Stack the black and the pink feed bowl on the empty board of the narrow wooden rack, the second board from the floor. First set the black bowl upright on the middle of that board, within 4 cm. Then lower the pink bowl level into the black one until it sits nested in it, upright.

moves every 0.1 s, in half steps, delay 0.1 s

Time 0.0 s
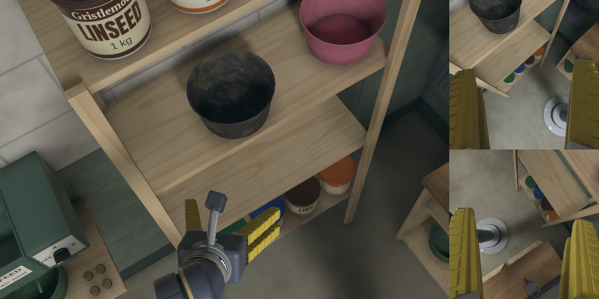C563 R597704361439579507514503599110e673666281 L483704323517566573598493484110e440739251

hold
L505502512500504503500
L515506529501508507500
L527514554502514514500
L534522574503520519500
L534528587504522523500
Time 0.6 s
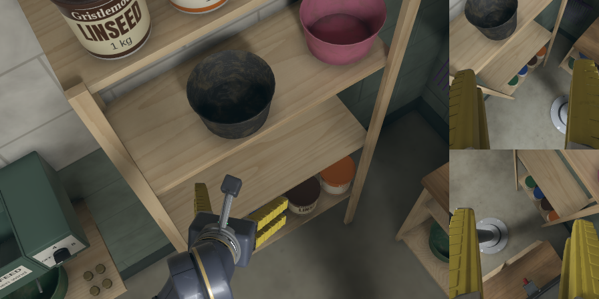C563 R597704361439579507514503599110e673666281 L487706331517567572597501476110e440738255

L530532591506524524489
L526536592504522520500e495502563
L519542593502516514482
L510548593504512510500
L505550590504508507480
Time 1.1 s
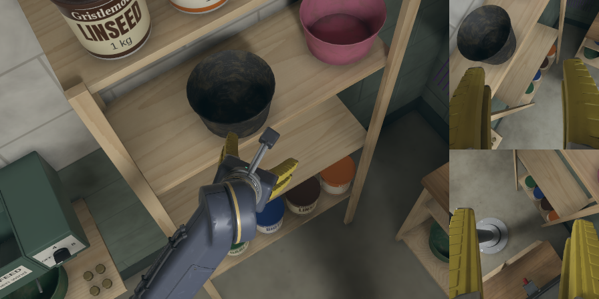C563 R597705361439579507514503599110e673666281 L494717357518569570589519459088e439736271

L496554589502508506500
L491558586501508507481
L485558583504506507500
L484556581502506506488e497530542
L484548570502504506500
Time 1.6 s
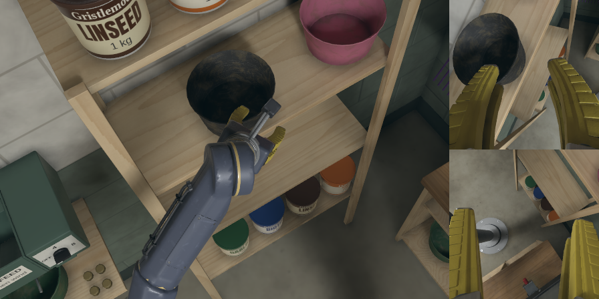C563 R597704361439579507514503599110e673666281 L493732380518569570584526452060e438741283

L488538553501502504500
L494520529503502503500
L497508511
L499502501500500500500
hold
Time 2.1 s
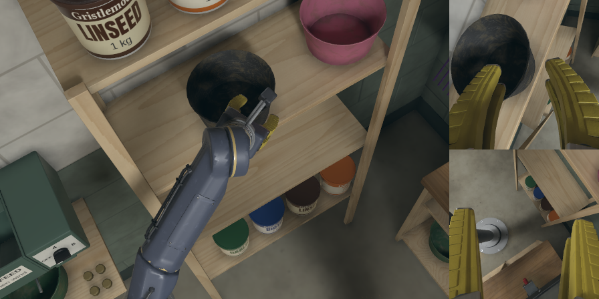C563 R597704361439579506514503599110e673666281 L491739391518569570582529451057e438744289

L500500500500500500496
L502512509
L506532522
L508546533
L509552537500500500483
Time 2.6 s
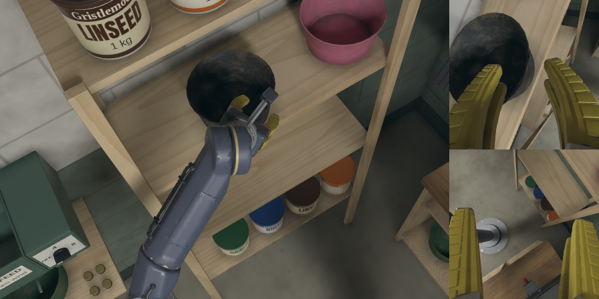C563 R597704361439579507514503599110e673666281 L491744394518569570582528450054e438745290

L509550535
L509544532500500500481
L507536529
L504528523
L503518516
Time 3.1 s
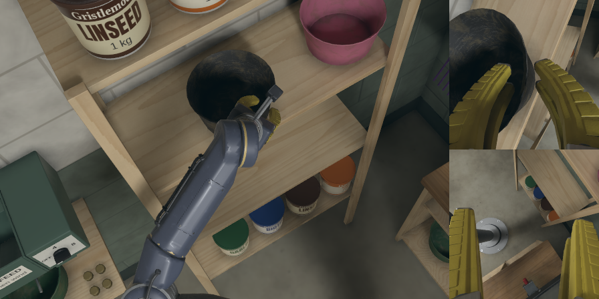C563 R597704361439579507514503599110e673666281 L494756403518569570582528450030e438747295

L502508506
hold
L500500500500500500470
L500500500
hold
hold
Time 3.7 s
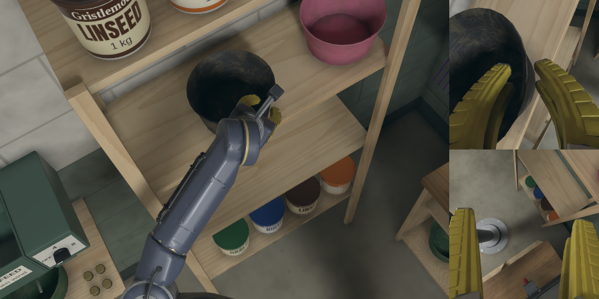C563 R597704361439579506514503599110e673666281 L494757404518569570582528450030e438747296

hold
hold
hold
hold
hold
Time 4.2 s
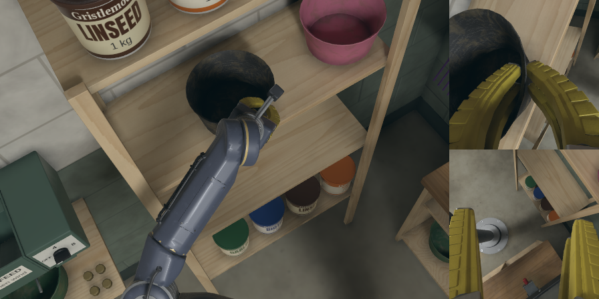C563 R597704361439579506514503599110e673666281 L494757404518569570582528450003e438747296

hold
L502484496
L505466490
L508456488
L508458488
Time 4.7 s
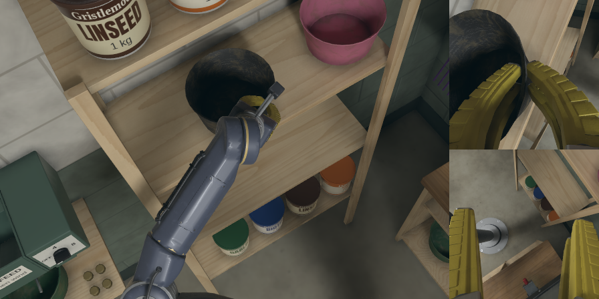C563 R597704361439579506514503599110e673666281 L495753402519570569582528450002e439744295

L503476495
L501492499503500500500
L500498500
hold
L500498500501500501500
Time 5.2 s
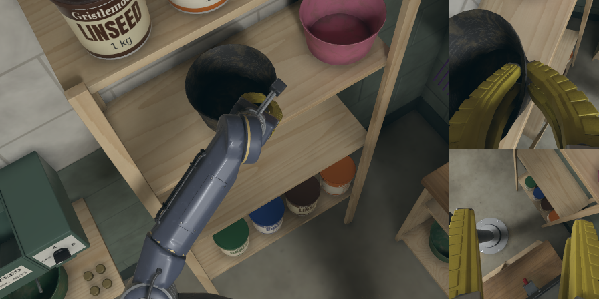C563 R597704361439579506514503599110e673666281 L496749401519569570582528451002e440740294

hold
L506500489501504501500
L522498470501512501500e493526498
L539496447500522500500e490540498
L552496429499530501500e487548498
L559496419499536501500e490550501
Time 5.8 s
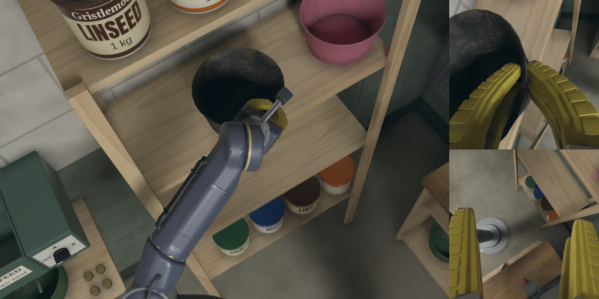C563 R597704361439579506514503599110e673666281 L500748395525569568578528444002e438746293

L562498416499538501500
L560500417497540500500
L556502421497540500500
L548510428497540500500
L539522436497538500500
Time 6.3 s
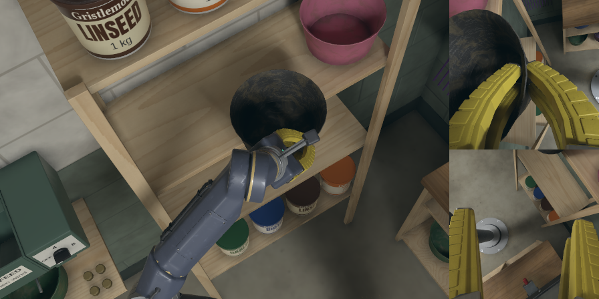C563 R597704361439579506514503599110e673666281 L516748373546570555554528420002e436759295

L534538445500536500500
L534556454500532500500
L530578465499526501500e523614550
L523596477499518501500e528622531
L513606488499514501500e529626512
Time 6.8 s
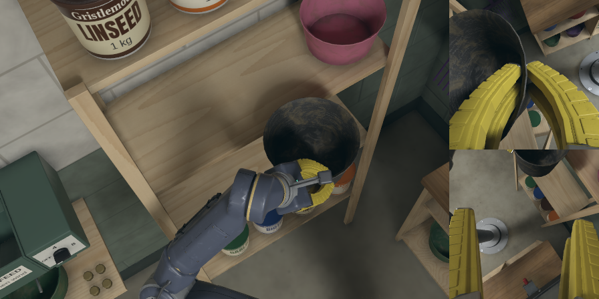C563 R597704361439579506514503599110e673666281 L526761358561570538527527408002e440784308

L504608496499512501500e529620490
L500606500499512501500e527608470
L499606501501510501500
L497606503501510501500
L497606503501510501500
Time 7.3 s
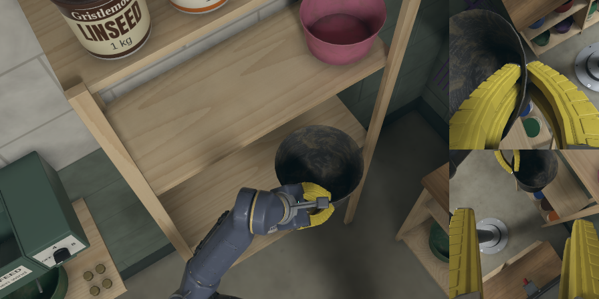C563 R597704361439579506514503599110e673666281 L527791357565570530516526405002e448817304

L496606504501510501500
L496606504500510503500e523560439
L492606509500510503500
L486604518501512501500
L479598527501510501500
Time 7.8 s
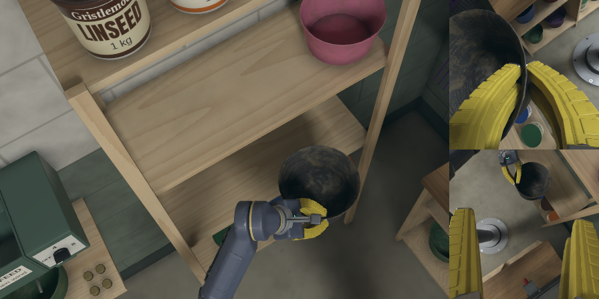C563 R597704361439579506514503599110e673666281 L526821359568570523506526404002e454835287

L469592538e511520477
L467582550501492501500
L472574562501476501500
L472560573501466501500
L464546586503462500500e534538518
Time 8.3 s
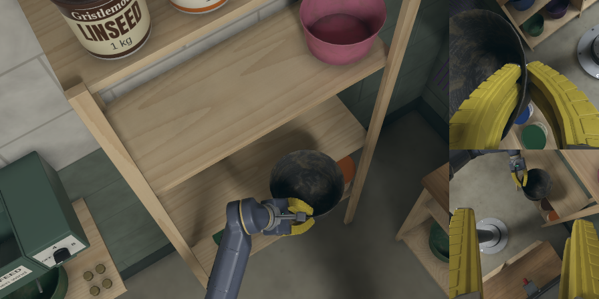C563 R597704361439579507514503599110e673666281 L519846371567570524508526404002e459841281

L456536592503464500500e534532532
L453528595503466500500e529524541
L450522598501466501500e526518547
L452520599501466501500
L452520596504468502500
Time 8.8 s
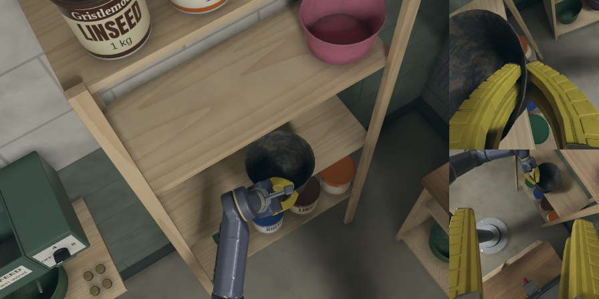C563 R597704361439579507514503599110e673666281 L507857395556570544538525411002e467849290

L453520592504468502500
L463520576503472500500e531514544
L477520552503480500500e529516530
L485520532503488500500e522514515
L491522516e514510506
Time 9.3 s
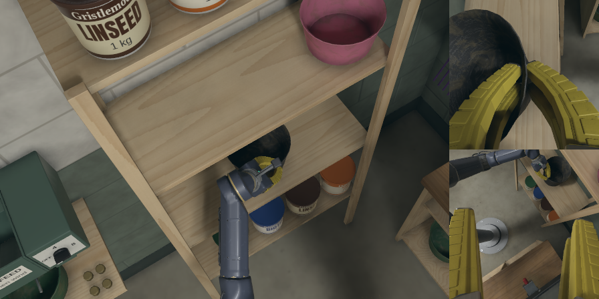C563 R597704361439579507514503599110e673666281 L497864417543570556559525423002e474852302

L494522508501498501500e511508501
L498520504
L501512501
L500504500
hold
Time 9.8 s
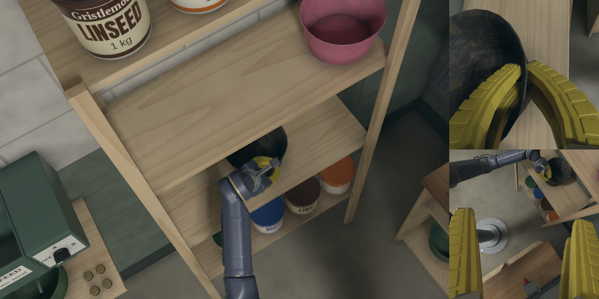C563 R597704361439579506514503599110e673666281 L496870419542570558560526425002e477854303

hold
L500502500500500500529
hold
hold
hold
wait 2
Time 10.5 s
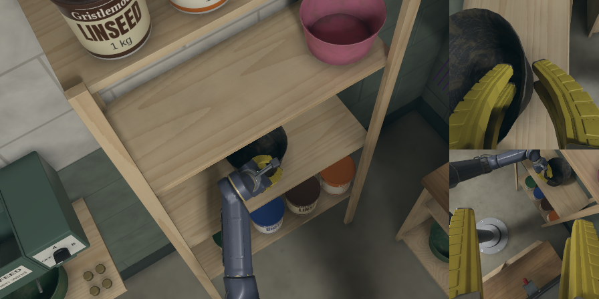C563 R597704361439579506514503599110e673666281 L496870419542570558560526425031e477854303

hold
hold
L492484488500500500504
L484466476500500500517
L481444463
L487430452500500500519e465480470
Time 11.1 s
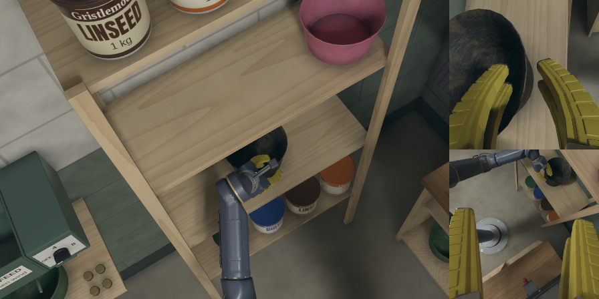C563 R597704361439579506514503599110e673666281 L494866416541570558560526425036e474852301

L517428447501502499500e478488472
L551434449e489494478
L573442456500504497500e498500491
L583446464e504502504
L584442471501504499500
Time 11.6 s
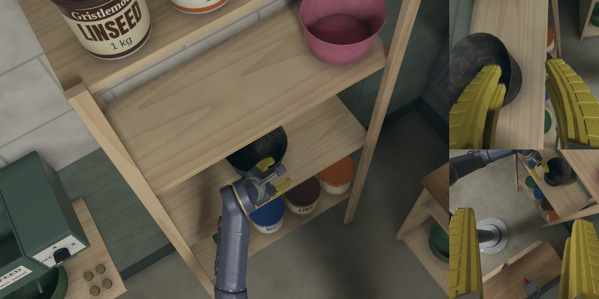C563 R597704361439579506514503599110e673666281 L502848403542569558560527424056e469850294

L579432478503504497500
L569420484502504496500e494476548
L559410491500504497500e491466562
L545404500500504497500e486454571
L537400505500504497500e486444574
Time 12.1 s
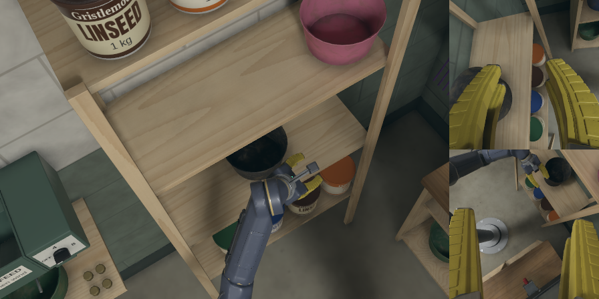C563 R597704361439579506514503599110e673666281 L522828397545568558558527424056e467845304

L529396509503504497500e486438574
L525396510503504497500e488434574
L523396511e493430573
L523396511501504499500e498426574
L523396511503504497500e503426570
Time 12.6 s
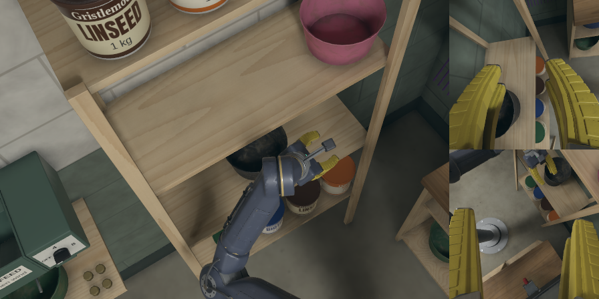C563 R597704361439579506514503599110e673666281 L530800399547567558557527422056e464826325

L523396511502504496500e507424566
L523396511e512422564
L523396511503504497500e516422560
L522396513e521422556
L522398518503504497500e525420555
